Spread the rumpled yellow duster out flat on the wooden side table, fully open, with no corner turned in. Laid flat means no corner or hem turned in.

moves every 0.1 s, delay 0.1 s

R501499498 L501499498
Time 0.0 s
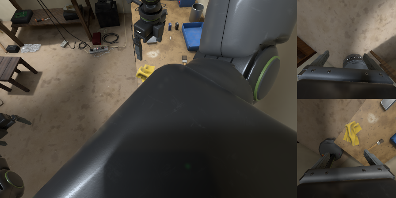C564 R501602355500600500563500577110e538484349 L348661286500600500563500577110e401604235 E449565

hold
R502499500500501500500
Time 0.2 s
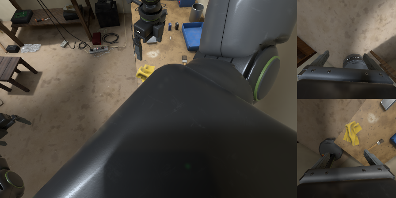C564 R501602355500600500563500577110e538484349 L348661286500600500563500577110e401604235 E449565

R503499502501502501500
R504498504501503501500
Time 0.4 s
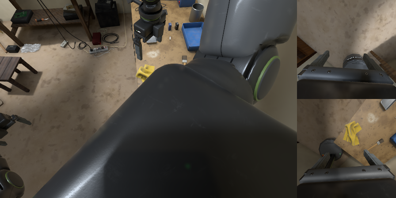C564 R501602356500600500564500577110e538484349 L348661286500600500563500577110e402604235 E449565

R505498506501504501500 L501499499
R505499508501506502500
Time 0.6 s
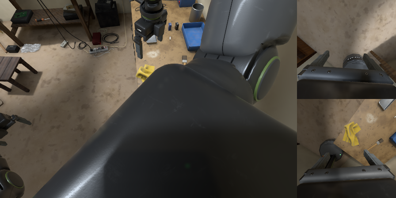C564 R502602357499600501566500575110e541485350 L348661286500600500563500577110e402604235 E449565

R506499510501507502500
R507499512501508502500
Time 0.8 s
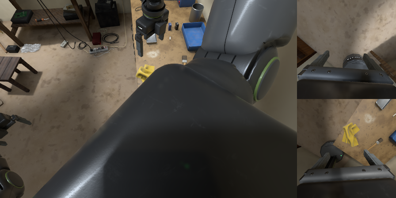C564 R502602359497600501570501572110e546487351 L348661286500600500563500577110e401604235 E449565

R508500514502510503500
R509501515502511503500
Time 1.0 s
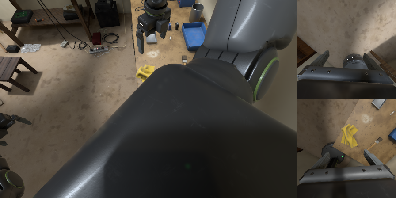C564 R504602363496600502574502567110e552491352 L348661286500600500563500577110e401604235 E449565

R510503516502512503500
R511505517503514503500
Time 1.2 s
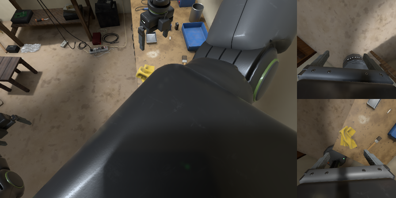C564 R505603367493600504580503560110e560496354 L348661286500600500563500577110e401604235 E449565

R512507518503515503500
R513509518502516503500
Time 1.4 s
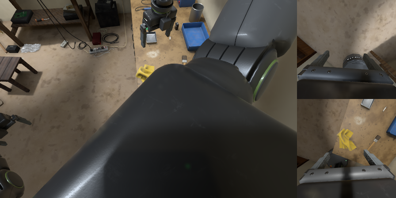C564 R507604371492599507586504551110e568503355 L348661286500600500563500577110e401604235 E449565

R514511517502518503500e529543501
R503498499500500500500 L501499499
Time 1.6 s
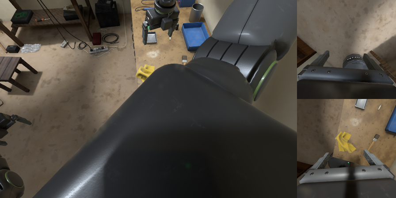C564 R509606374491599509590505543110e575512356 L348661286500600500563500577110e402604236 E449565

hold
R503498499
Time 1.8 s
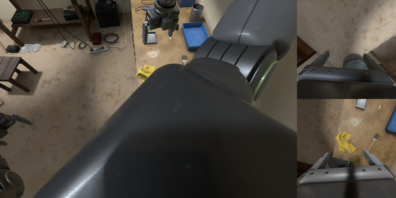C564 R509606374491599509590505543110e575512356 L348661286500600500563500577110e401604235 E449565

hold
hold
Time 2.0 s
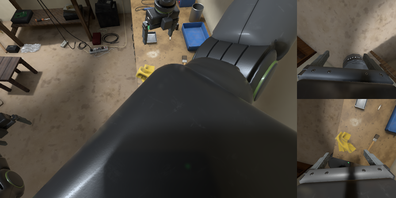C564 R509606374491599509590505543110e575512356 L348661286500600500563500577110e402604236 E449565

hold
E496490
E485465
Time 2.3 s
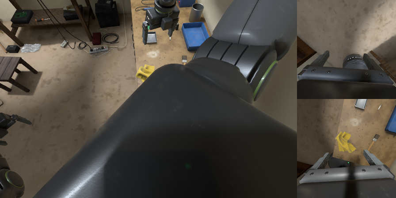C564 R509606374491599509590505543110e575512356 L348661286500600500563500577110e402604235 E449565

E471432
E458403
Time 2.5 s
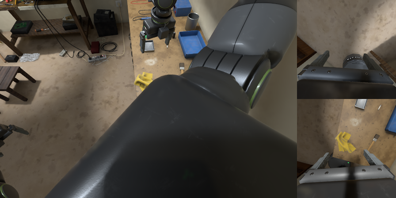C560 R505607373491599508589505546110e571513357 L347662279500600500561500579110e402605231 E447560

E450386
E450386
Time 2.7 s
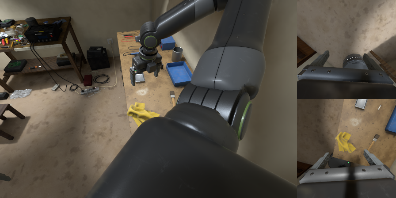C547 R492610369490599507584505554110e560517359 L343665261500600500553500585110e403608218 E442548

E459405
E473438
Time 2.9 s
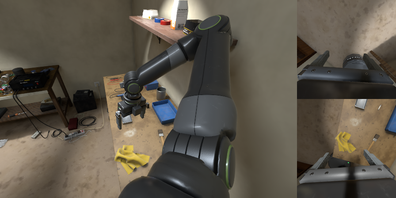C532 R477615364489599506577505563110e545521362 L341670240500600500543500590110e405613204 E435533

hold
hold
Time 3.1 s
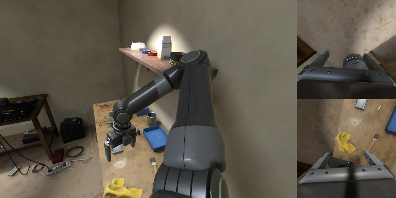C525 R469618361489599506573505568110e538524363 L341673230500600500538500593110e407615197 E432526

hold
hold
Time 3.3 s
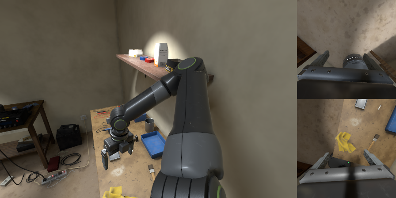C523 R468618361489599506573505568110e536525363 L341673228500600500537500593110e407616196 E431524

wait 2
R508498484498505499500
R514497469497509497500
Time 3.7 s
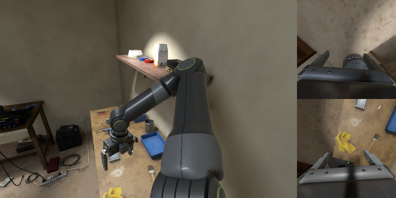C523 R467618361489599505573505569110e536525363 L341673228500600500537500593110e407616196 E431524

R517496464497510495500
R519496464497511495500
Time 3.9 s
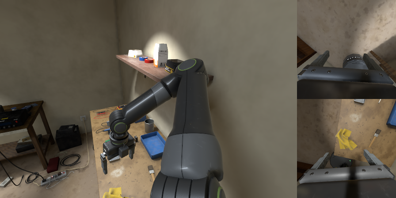C523 R470618354491600504577505563110e536525363 L341673227500600500537500593110e407616195 E431524

R520496464497512495500
R520496469497511495500 L501499499
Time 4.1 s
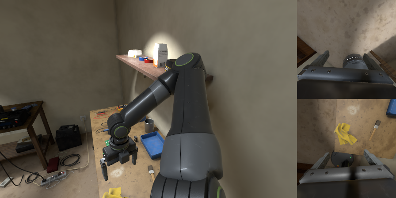C523 R473618346495600502583502556110e534521362 L341673227500600500537500593110e407616195 E431524

R513497482
R506498494499502499500
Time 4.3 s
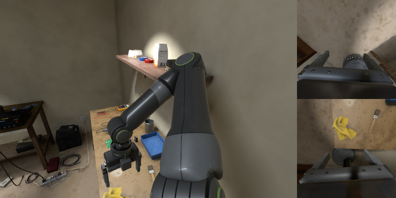C523 R477617339499600501587500549110e533520362 L341673227500600500537500593110e407616195 E431524

hold
hold
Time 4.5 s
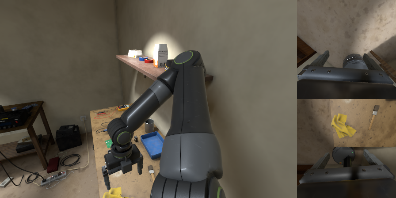C523 R478617338500600500588500547110e533520362 L341673228500600500537500593110e407616196 E431524

hold
hold
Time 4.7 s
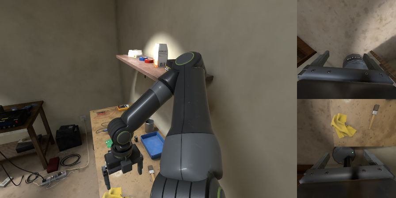C523 R478617338500600500588500547110e533520361 L341673228500600500537500593110e407616195 E431524

R502499499
R501499501
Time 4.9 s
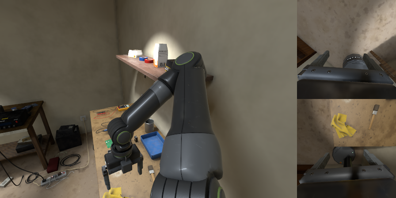C523 R478617338500600500588500547110e533520362 L341673228500600500537500593110e407616195 E431524

R499500504501501502500
R498501507502503503500
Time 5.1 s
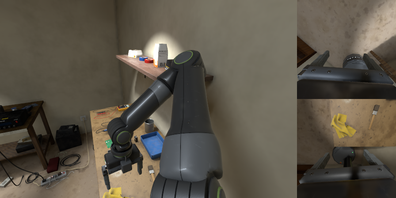C523 R478617339500600500588500547110e533519361 L341673228500600500537500593110e407616196 E431524

R498503511502505503500
R497504514502506503500
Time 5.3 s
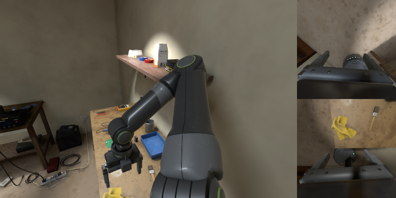C523 R477618341498600501590502545110e535522362 L341673228500600500537500593110e407616195 E431524

R495506516502507504500e518530507
R495507518502509505500e523544508
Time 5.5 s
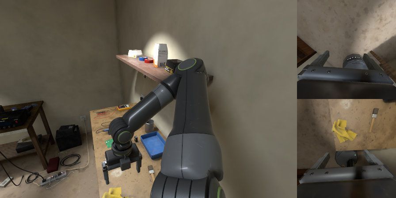C523 R475619344495600503592503540110e536525363 L341673228500600500537500593110e407616195 E431524

R496510520502511505500e520545506
R496512521502512505500e517547504
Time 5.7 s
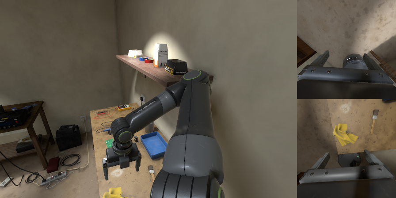C523 R473622349492600504594506533110e542535365 L341673228500600500537500593110e407616195 E431524

R496514519502514505500e515552501
R496517518502515504500e515559499
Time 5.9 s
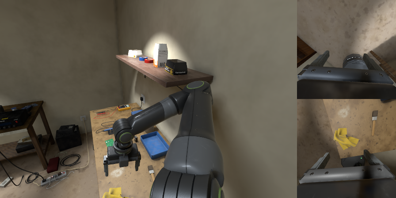C523 R472625353488599507597510524110e545544366 L341673227500600500537500593110e407616195 E431524

R497520517501516503500
R498523514500516502500
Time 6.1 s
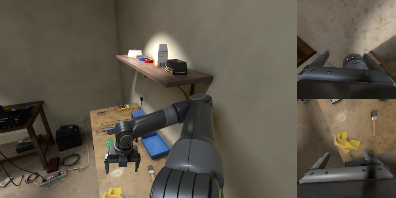C523 R471629358487599509599512512110e548556365 L341673228500600500537500593110e407616195 E431524

R498525510500517501500
R498527506499517501500
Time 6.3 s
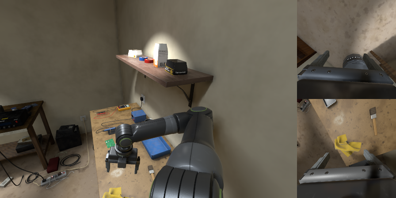C523 R470635361487599510599513499110e550569364 L341673227500600500537500593110e407616195 E431524

R498528501498516500500
R498528496497516498500
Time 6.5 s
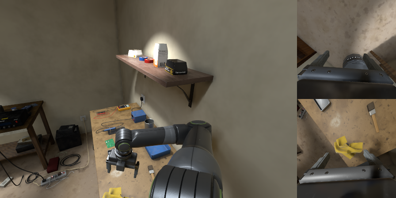C523 R470641362488599510598514486110e550583361 L341673227500600500537500593110e407616195 E431524

R497527493496515498500
R497526490496514498500
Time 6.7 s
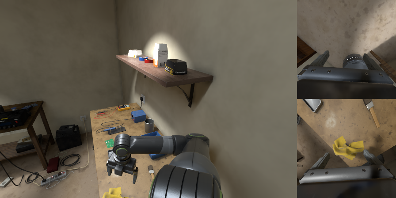C523 R469648361491599509596511474110e548595356 L341673227500600500537500593110e407616195 E431524

R497524487496512497500
R497521486496510496500
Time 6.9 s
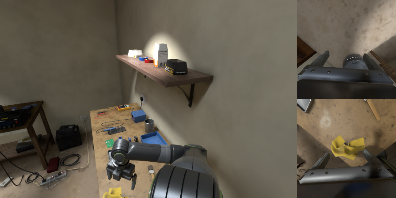C523 R468654359493600506593509464110e545605351 L341673227500600500537500593110e407616195 E431524

R497518486497509496500
R497514486497507497500
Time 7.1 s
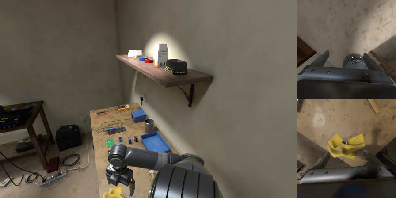C523 R467659356497600503590504457110e542613347 L341673228500600500537500593110e407616195 E431524

R497510488498505498500
R499507491498503499500
